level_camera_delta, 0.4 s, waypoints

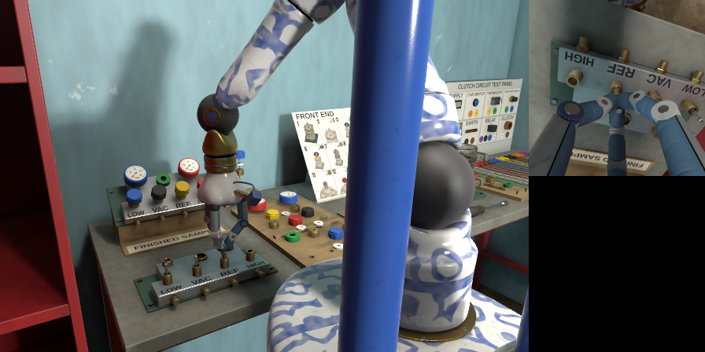R -83 339 679, 0 100 0, -96 0 -27, 0, tips 0 -5 146, 7 5 146, -8 5 146. Base. Camera 407, 0 29 96, 100 1 0

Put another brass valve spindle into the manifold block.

R502516502t500512493i483493489m516492490 B500500500
